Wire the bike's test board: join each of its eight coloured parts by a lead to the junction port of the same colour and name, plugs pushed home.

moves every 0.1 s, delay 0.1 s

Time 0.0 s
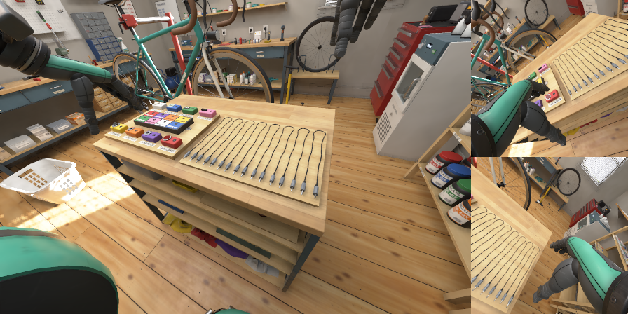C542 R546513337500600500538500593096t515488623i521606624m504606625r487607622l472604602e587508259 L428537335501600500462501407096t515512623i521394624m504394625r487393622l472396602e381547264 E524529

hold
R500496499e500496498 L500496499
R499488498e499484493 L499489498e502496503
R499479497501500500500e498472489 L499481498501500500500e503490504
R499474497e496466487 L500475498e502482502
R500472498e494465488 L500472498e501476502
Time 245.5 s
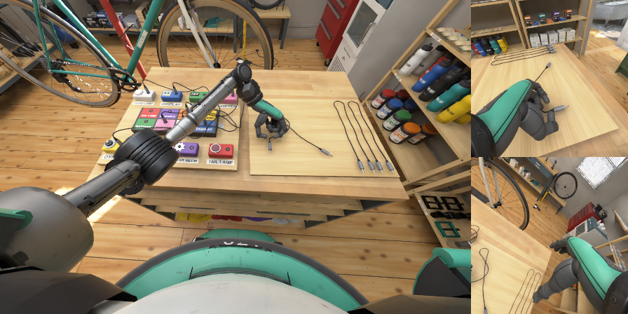C560 R583511360500600500503500600096t515488623i521606624m504606625r487607622l472604602e612516277 L531610333502586450400500496010t518471606i517435608m506457574r490460566l479461559e456573292 E503553

L500511493
L500509498
L500508499
L500506499
L500504500
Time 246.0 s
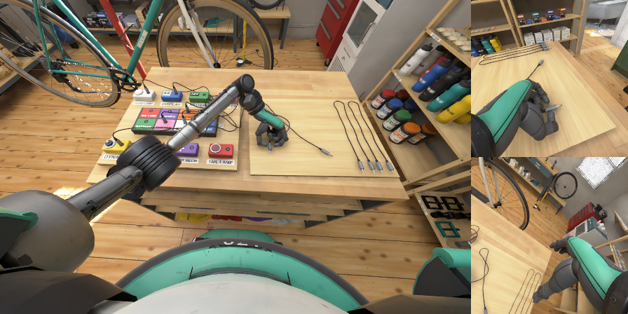C560 R583511360500600500503500600096t515488623i521606624m504606625r487607622l472604602e612516277 L531615329500586449400500499010t518471606i517435608m506457574r490460566l479461559e457576290 E503553

L500503500
hold
L499503500500500500500
hold
Lt499500501
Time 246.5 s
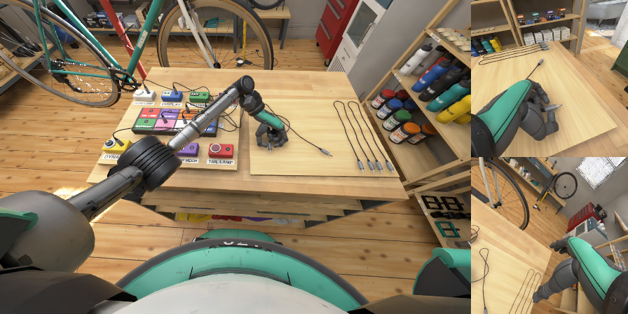C560 R583511360500600501503499600096t515488623i521606624m504606625r487607622l472604602e612516277 L531616329501586450400501500010t518471606i518436607m506457574r490460566l479461559e457576290 E503553

Lt499496501i500504501
hold
Lt500495500i501505500
Li501505500
Li500505500
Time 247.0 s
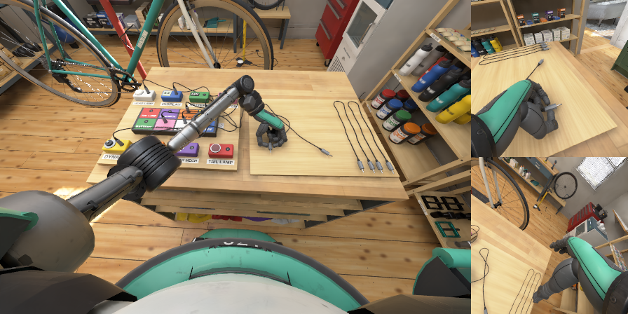C560 R583511360500600501503499600096t515488623i521606624m504606625r487607622l472604602e612516277 L531616329501587450400501500004t518467606i518439608m506457574r490460566l479461559e457576290 E503553

Li500505500
Lt499500499i500502499r500500499
Lt500497498i501504498m500500498r500500497l500500498
Lt500495498i501505498m500500497l501500497
Li501505498m500500497r500500497
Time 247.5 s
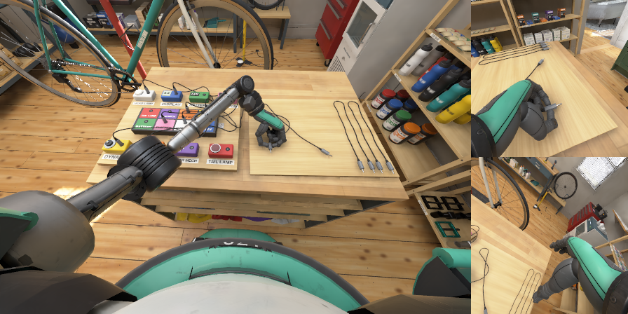C560 R583511360500600501503499600096t515488623i521606624m504606625r487607622l472604602e612516277 L531616329501586450400501500002t518466606i519443607m506457574r490460565l479461559e457576290 E503553

Lm500500497r500500497l501499498
Lt500495498m500500497r500500497l501500498
Lm500500497r500500497l500500498
L500501499t500492497i501507497m500500497r500500497l500500498
L500499500t500488494i502511494m500500497l500500498
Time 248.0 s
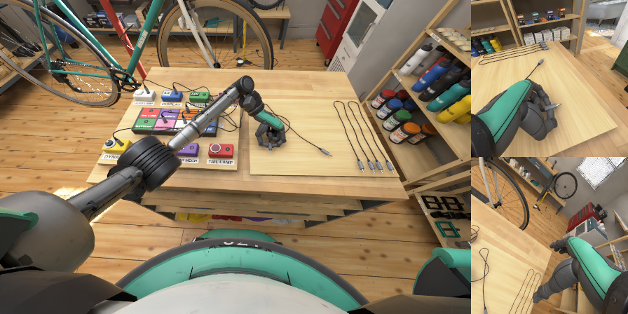C560 R583511360500600501503499600096t515488623i521606624m504606625r487607622l472604602e612516277 L531616329501586450400501500000t519465605i519444607m507457569r490460561l479460555e457576290 E503553

L500494500t501487493i503513493m500500497r500499498l500499498
L500485500t501487494m500500497r500499498l500499498
L499477501t501491496i502508496m500499498
L496472504502499500500t500494497i501506497m500499498r500499498l500499499
L488471510505498500500m500499499l500499499e484494507
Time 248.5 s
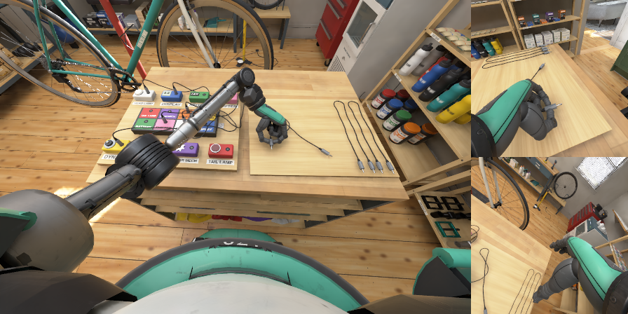C560 R583511360500600501503499600096t515488623i521606624m504606625r487607622l472604602e612516277 L531609329501587450400500499000t518465606i519444608m507456564r490459557l478459552e456575290 E503553

L477474519510496501500t500494497m500499499r500498499
L468479527514495502500
L464481530517494502500
L463483531518494502500t501492496i502508496
L463484531518494502500t501490495i502509495
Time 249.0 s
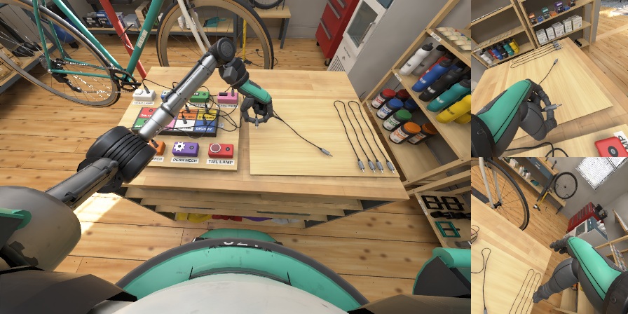C560 R583511360500600501503499600096t515488623i521606624m504606625r487607622l472604602e612516277 L518598341501595469400499491001t518465606i519444608m507455563r490458556l478458551e443572293 E503553

L463483531518494502500t501489494i502510494
L463483531518493503500t501492496i501508495r499499499
L463484532518493503500t500494497i500506496
L463484531518494503500i500506497
L463484531517494502500t501494497i501506497
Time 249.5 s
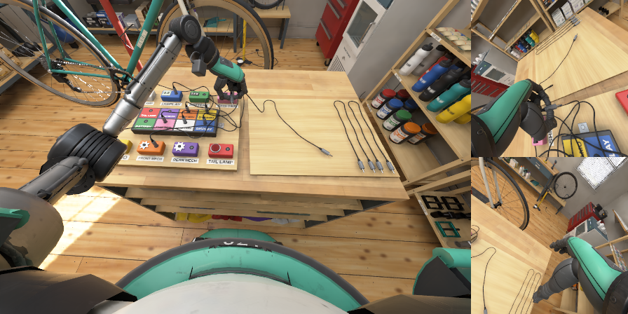C560 R583511360500600501503499600096t515488623i521606624m504606625r487607622l472604602e612516277 L495588361497600506403499477001t518465606i519444608m507455563r490457555l478458551e428569292 E503553

L463484532518494502500
L464486531518494503500
L465490530518494503500
L467500528518494502500t501493497
L471515525518494502500t501492496i501508495
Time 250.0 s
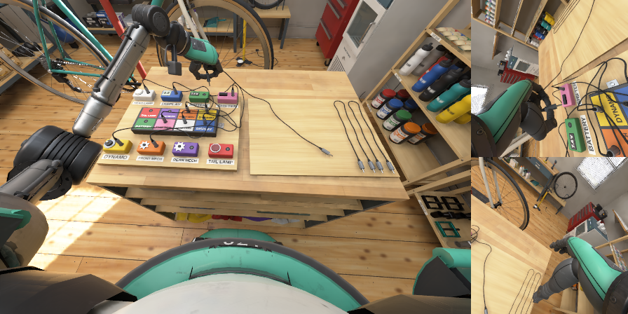C560 R583511360500600501503499600096t515488623i521606624m504606625r487607622l472604602e612516277 L475581378490592538406503466001t518465606i519444608m507455563r490457555l478458551e418567289 E503553

L477526520516494502500t501490495i502509494
L485530513511496502500t501489494i502510494
L492527507506498501500t501487493i502512493
L497519503t501490496i500509495
L499511500501500500500t501494498i500506497
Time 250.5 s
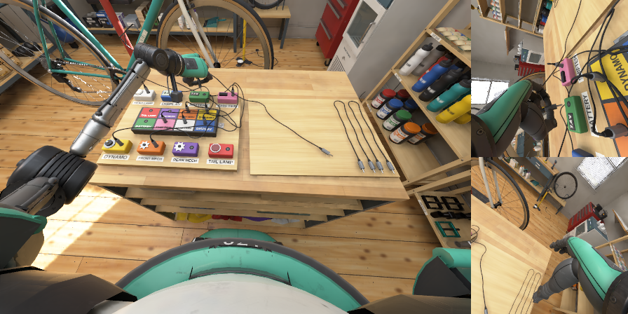C560 R583511360500600500503500600096t515488623i521606624m504606625r487607622l472604602e612516277 L465594387483582554409508460001t518465606i519444608m507455563r490457555l478458551e413573281 E503553

Lt501494497
hold
hold
hold
hold
L501503502
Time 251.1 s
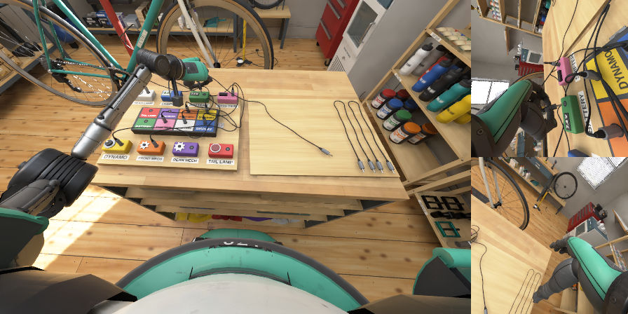C560 R583511360500600501503499600096t515488623i521606624m504606625r487607622l472604602e612516277 L465596387484582555408508460001t518465606i519444608m507455563r490457555l478458551e413574280 E503553

L502506505
L503507507t501495497i501505497
L502508508
L501507507
L501506506t500495498
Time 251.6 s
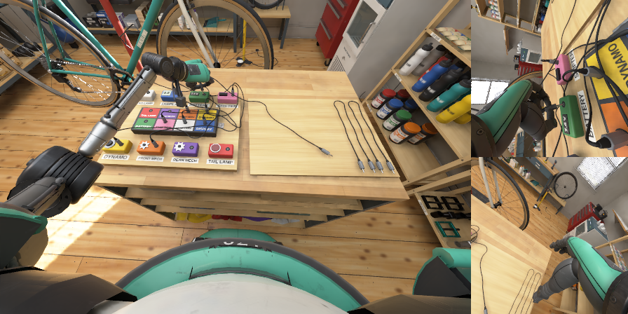C560 R583511360500600501503499600096t515488623i521606624m504606625r487607622l472604602e612516277 L466599390483582555409508460001t518466606i519444608m507455563r490457555l478458551e416574282 E503553

L502505504
L501504503
L501502500t501495498
L501500496
L502499493
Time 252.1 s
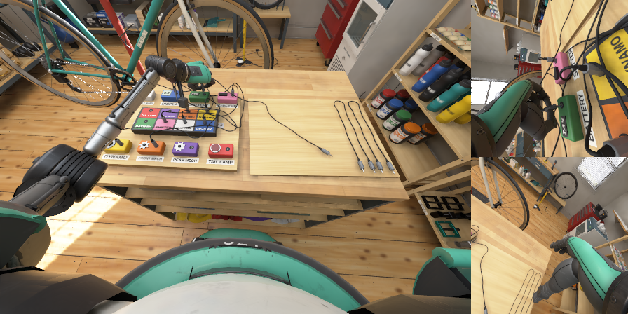C560 R583511360500600501503499600096t515488623i521606624m504606625r487607622l472604602e612516277 L466601392484582555408508461001t518466606i519444608m507455563r490457555l478458551e417574283 E503553

L502499493t501494497
L502500493t501493497i501507497
L503501494i500506497
L502502496i501507496
L501503497t501491496i501508495
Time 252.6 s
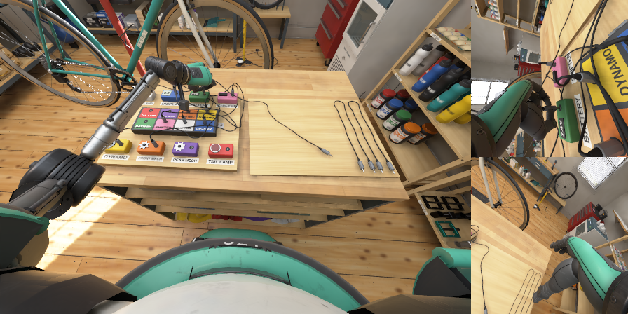C560 R583511360500600500503500600096t515488623i521606624m504606625r487607622l472604602e612516277 L467601389483582555409508460001t517466606i519444608m507455563r489457555l478458551e416575281 E503553

Li502509495
Lt502489495i502511494
L500502500t502488494i502512493
hold
hold
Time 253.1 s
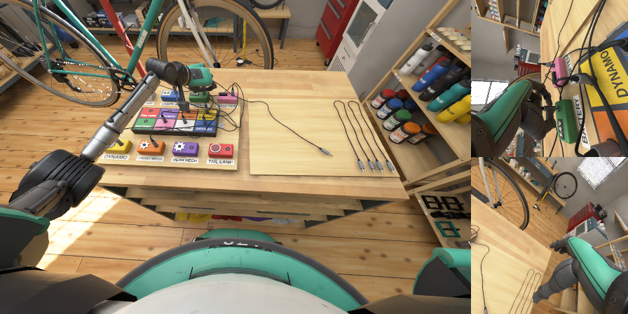C560 R583511360500600501503499600096t515488623i521606624m504606625r487607622l472604602e612516277 L468601388484582555408508461000t516465606i522444609m507455563r489457555l478458551e416576280 E503553

hold
L499501499t502489495i498510494
L499501499500501500500t503490495i498509494
L499501499500505500500t502491496
L499500500500510500500i500509494
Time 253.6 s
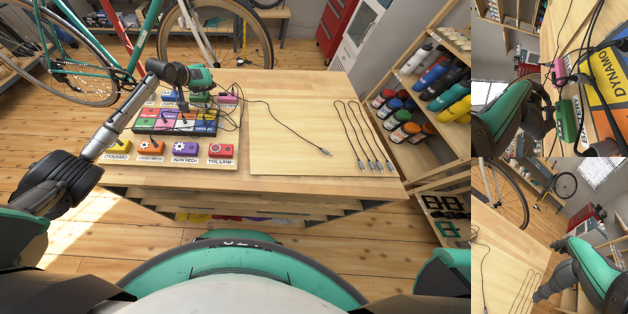C560 R583511360500600501503499600096t515488623i521606624m504606625r487607622l472604602e612516277 L468601388484582555408508462001t516465606i520444609m507455563r489457555l478458551e416576280 E503553

L499500500500512500500t502492496
L499500501500512500500i501509495
L499501501500512500500t502492497
L500501500500512500500t502493497i502507495
L500501500499511500500t502494498i501507496
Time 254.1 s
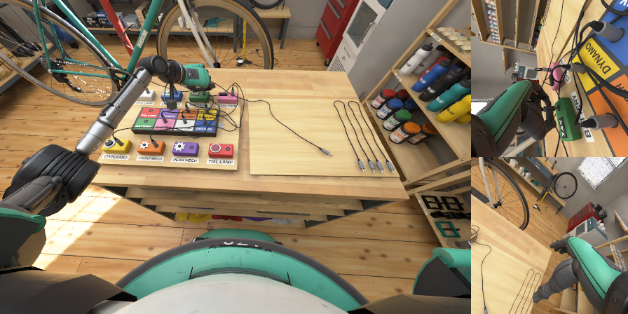C560 R583511360500600501503499600096t515488623i521606624m504606625r487607622l472604602e612516277 L468601388497582558402508483001t516465606i519444609m507455563r489457555l478458551e415573282 E503553

L500501500499509500500
L500501500500505500500t502493497i501508495
hold
hold
hold
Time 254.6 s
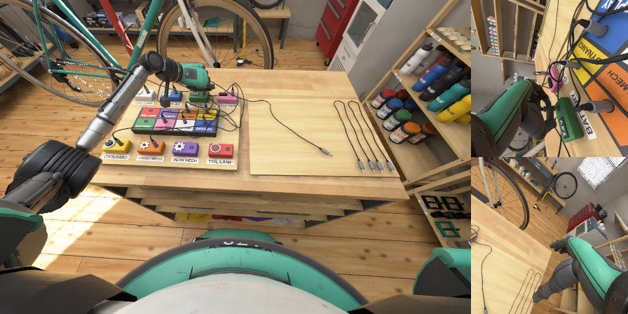C560 R583511360500600501503499600096t515488623i521606624m504606625r487607622l472604602e612516277 L468601388503582558401508494001t517465606i519444609m507455563r489457555l478458551e416572284 E503553

hold
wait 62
L500501500
L500502500t502490495i502510494
L500503500
Lt502489495i502511493
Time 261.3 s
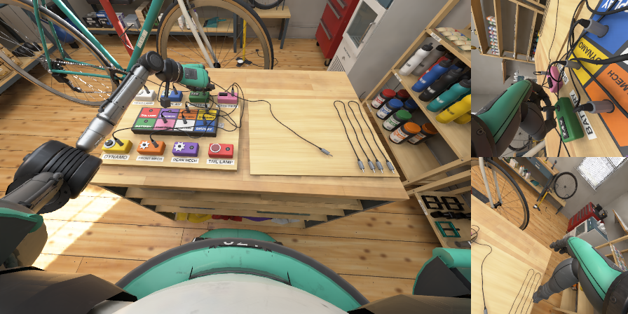C560 R583511360500600501503499600096t515488623i521606624m504606625r487607622l472604602e612516277 L468601388503582558401508494001t517465606i519444609m507455563r489457555l478458551e416572284 E503553

hold
hold
hold
Lt502491496i497510494
hold
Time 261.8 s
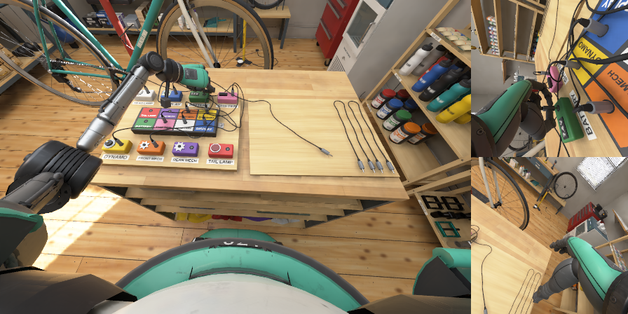C560 R583511360500600501503499600096t515488623i521606624m504606625r487607622l472604602e612516277 L468601388503582558401508494000t516465606i523444609m507455563r489457555l478458551e416572284 E503553

L499500500t503492497i499509495
L500498500i502509495
L500498500t502493497i502507495
Lt501496498i501505496r500500501
Li501505497m500501502r500501502l501501502
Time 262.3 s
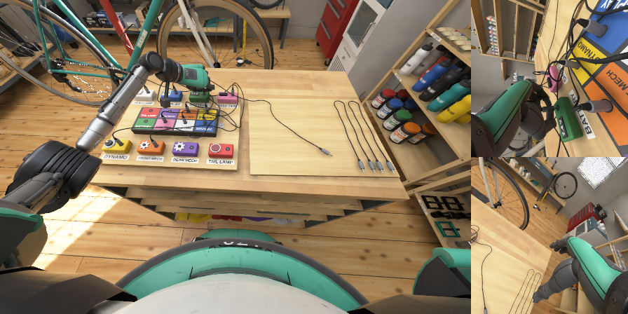C560 R583511360500600500503500600096t515488623i521606624m504606625r487607622l472604602e612516277 L468602388503582557401508494001t517465607i519444610m507455563r489457555l478458551e416572283 E503553

Li500505497m500501503r500501503
Lm500501503l501501502
Lm500500503r500501502l500500502
hold
hold
hold
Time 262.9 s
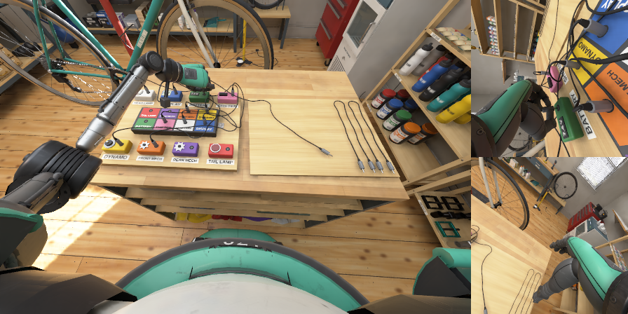C560 R583511360500600501503499600096t515488623i521606624m504606625r487607622l472604602e612516277 L468601388503582558401508494001t517465607i518443609m507456567r490459559l478459554e416572283 E503553

hold
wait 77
L500498500
L500496500
L500491500
L500485500
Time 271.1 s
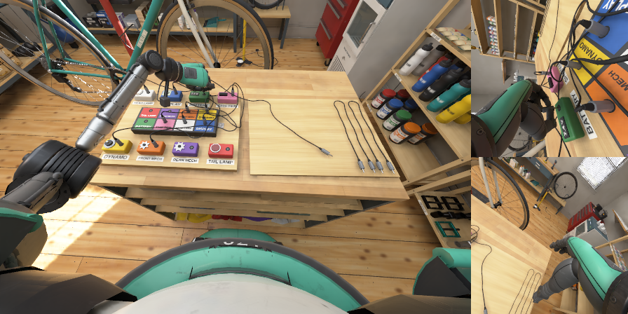C560 R583511360500600500503500600096t515488623i521606624m504606625r487607622l472604602e612516277 L468600388503582557401508494001t517465607i518443609m507456567r490459559l478459554e416572284 E503553

L500479500m500500499
L500475500l501500499
L501473499
L502474498499500500500
L507479493497499499500
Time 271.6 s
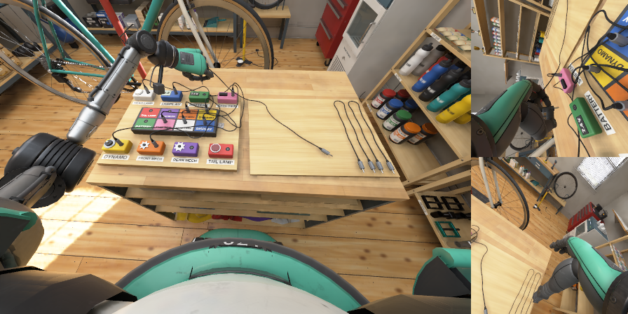C560 R583511360500600501503499600096t515488623i521606624m504606625r487607622l472604602e612516277 L468588388503582557401508494001t517465607i518444609m507456566r490459559l478459553e414568285 E503553

L514485486495498499500
L521492479492497499500
L527496475490497498500
L529499473489497498500
L529500473488497498500
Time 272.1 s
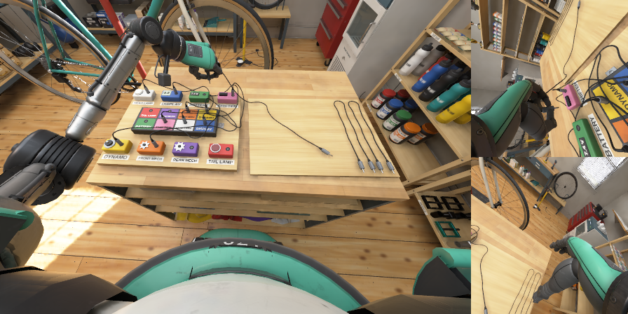C560 R583511360500600500503500600096t515488623i521606624m504606625r487607622l472604602e612516277 L479583378503589546401510488001t517465607i518444609m507456566r490459559l478459553e415567286 E503553

L528499473488497498500
L528498473489497498500
L528499473489497498500e507501503
L528500473489497498500e508501503
L529499473489497497500
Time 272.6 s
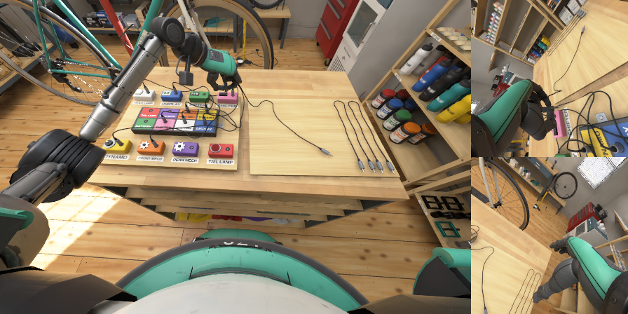C560 R583511360500600500503500600096t515488623i521606624m504606625r487607622l472604602e612516277 L494583363504596527403510480001t517465607i518444609m507456566r490459559l478459553e419569288 E503553

L528499473489497497500
L528499473488497498500
L528499473489497498500
L528499474489496498500
L528500473489496498500
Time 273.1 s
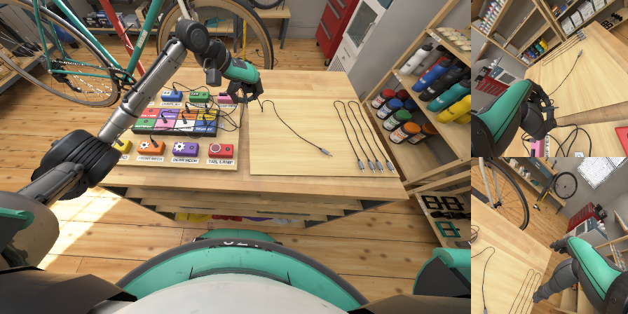C560 R583511360500600500503500600096t515488623i521606624m504606625r487607622l472604602e612516277 L510583348508599507404510472001t517465607i518444609m507456566r490459559l478459553e425571289 E503553

L528500473489497498500
L528500473489497498500
L527501474489497498500
L525503476489497498500
L519511482489497498500
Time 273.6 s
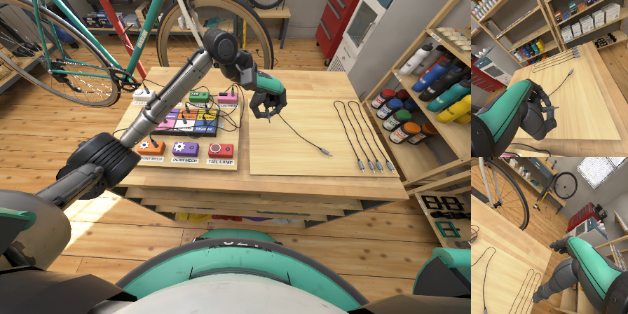C560 R583511360500600500503500600096t515488623i521606624m504606625r487607622l472604602e612516277 L526583333512598486407506464001t517465607i518444609m507456566r490459559l478459553e434574290 E503553

L513521488489497498500
L506531494489497497500
L501537499489496497500
L499539501490497498500
L500536502491497499500
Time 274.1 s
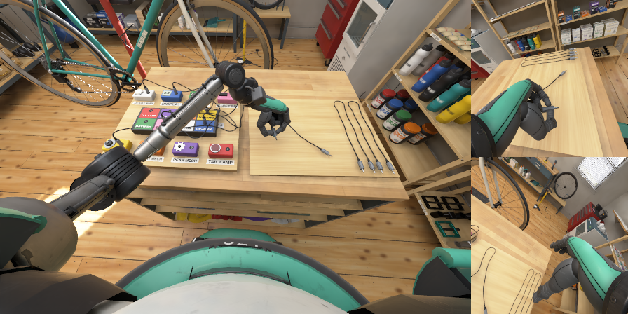C560 R583511360500600501503499600096t515488623i521606624m504606625r487607622l472604602e612516277 L531596328517593469409503458001t517465607i518444609m507456566r490459559l478459553e438580286 E503553

L500530501494498499500
L500523500497499499500
L500516500
L499512500
L499509500
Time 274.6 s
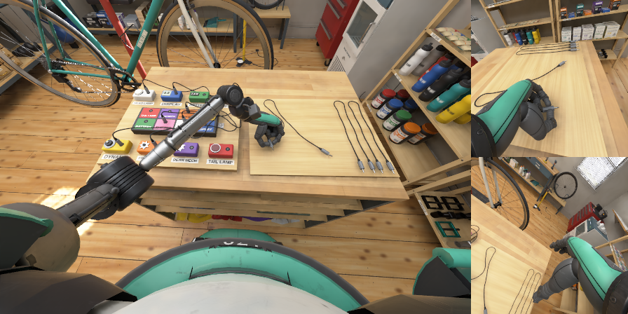C560 R583511360500600501503499600096t515488623i521606624m504606625r487607622l472604602e612516277 L531612328520590460410500456001t517465607i518444609m507456566r490459559l478459553e439584282 E503553

L500507500
L500506500
L500505500
L500504500
L500503499i501505497r500499499
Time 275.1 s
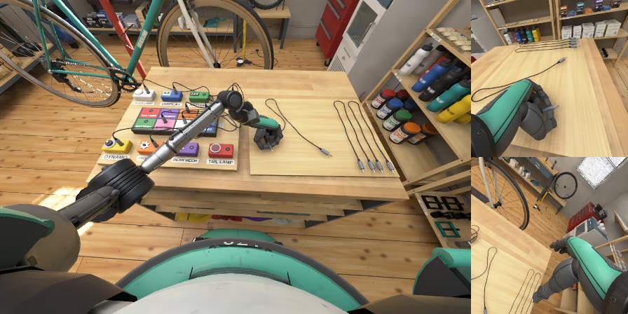C560 R583511360500600501503499600096t515488623i521606624m504606625r487607622l472604602e612516277 L531615329520590460410501456001t517465606i518444609m507456566r490459559l478459553e439585281 E503553

Lt500494498i501506497m500500499
Lm500499498r500499498l500500499
Lt501493497i502507497r500499498l500499498
Lt501492496i502508496m500499498r500499498
Lt501494497i501506497m500500499
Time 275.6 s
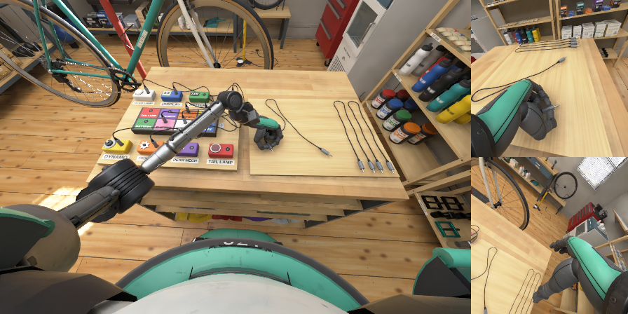C560 R583511360500600501503499600096t515488623i521606624m504606625r487607622l472604602e612516277 L531615329520590461410501455001t517465606i519444608m507455564r490458557l478459552e439585281 E503553

Lt500498499i500502499m500501500r500500501l500501501
Lt500501500i499500500m500500501
Lt500502500i500498500m500500501
Lt500502500i499497500
Lt500503501i499497500
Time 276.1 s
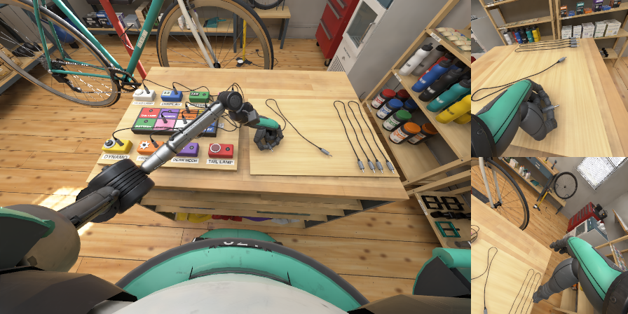C560 R583511360500600501503499600096t515488623i521606624m504606625r487607622l472604602e612516277 L531616328520590461410501456003t518467606i519443608m507455564r490457558l478459552e439585281 E503553

Lt500506502i499493500m500501502r500501501l501500501
Lt500505501m500501505r500502504l500500503
Lt499504500m500501507r500500504
Lt499503499m500500506r500500504l500500503
Lm500500504r500500503
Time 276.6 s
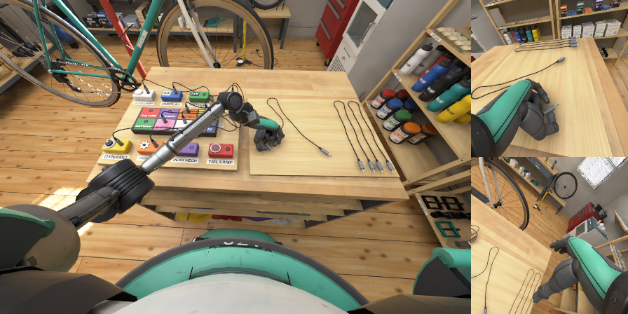C560 R583511360500600501503499600096t515488623i521606624m504606625r487607622l472604602e612516277 L531616328520590460410500456012t517472607i518435608m507456570r490459562l478459555e439585281 E503553

Lt500501500m500500503l500500502
Lt500498500r500501503l501502503
Lt500499500i500502499
L500500501499500500500t500496499i500505498m500500498r500501500l501501500
L498499503497499499500t501498500i500500499m499500500r500500501l500500501
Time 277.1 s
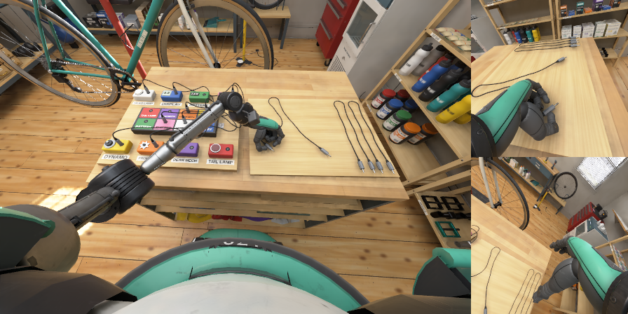C560 R583511360500600501503499600096t515488623i521606624m504606625r487607622l472604602e612516277 L531616328520590460410500456011t517472606i518436608m507456574r490460566l479461559e439585281 E503553

L497499504495499498500i500498500
L497501503496499499500t500500501m500500501r500500501
L498503502498499499500
L499504501
L499505500
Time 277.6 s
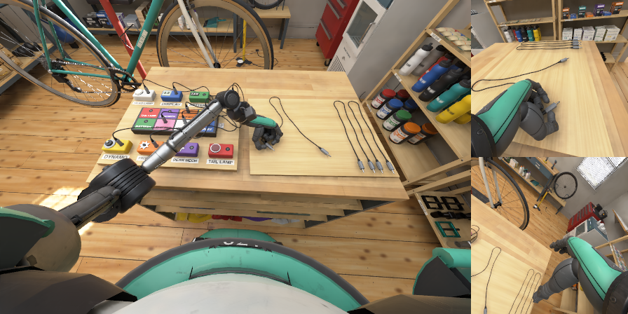C560 R583511360500600501503499600096t515488623i521606624m504606625r487607622l472604602e612516277 L530616330523587456411500454010t518471606i518435607m506457574r490460566l478461560e440585281 E503553

L499505500499500501500t499500500
hold
hold
hold
Lt499501501
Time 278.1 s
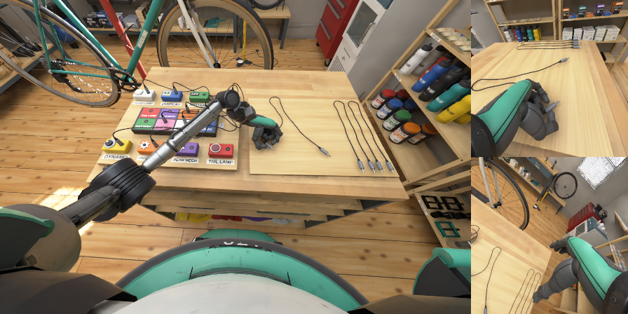C560 R583511360500600501503499600096t515488623i521606624m504606625r487607622l472604602e612516277 L530616330523587456411500454009t518470606i518435607m506457574r490460566l478461560e440585281 E503553

Li499500501
Lt499501501
hold
Lt499501501i499500501
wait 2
Li499499501
hold
Lr500500499
hold
Lt499501502i499499502
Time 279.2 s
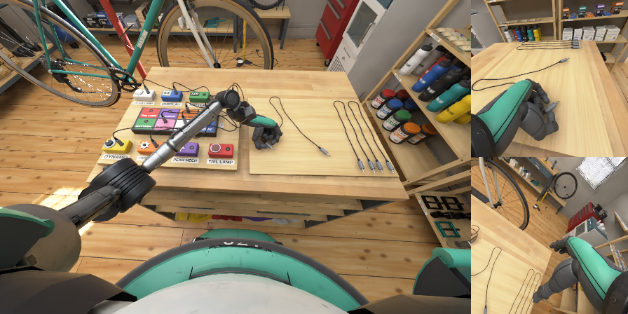C560 R583511360500600501503499600096t515488623i521606624m504606625r487607622l472604602e612516277 L530616330523587456411500454010t518471606i518436607m506457574r490460566l478461560e440585281 E503553

hold
L499504499
L500503499
L499502499500497500500r500500501
L499502499500492500500t499501500
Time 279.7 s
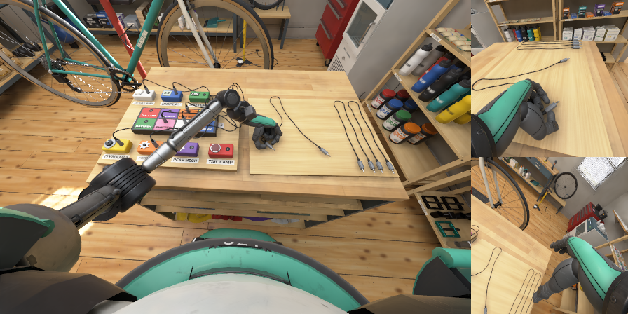C560 R583511360500600501503499600096t515488623i521606624m504606625r487607622l472604602e612516277 L530616330523587455411500454009t517470607i517436608m506457574r490460565l478461560e440585281 E503553

L499501498499487500500i499498500
L499501498499484500500
L498502499500483500500
L498501499500483500500
L499502498500485500500t501500500
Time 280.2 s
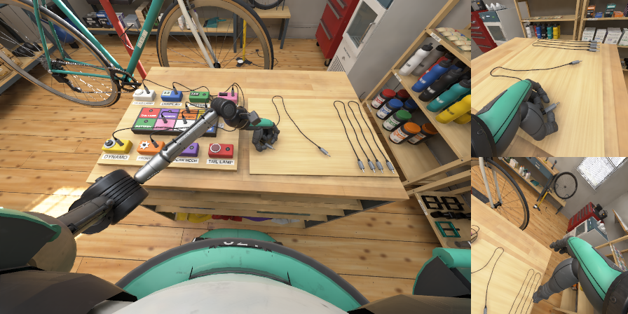C560 R583511360500600501503499600096t515488623i521606624m504606625r487607622l472604602e612516277 L530616330534586463426500432011t517471607i517434609m506457574r490460566l478461560e435588276 E503553

L499503499500489500500i500500499
L499504499500494500500i500501499r500500499
L500505500
L500505499
hold
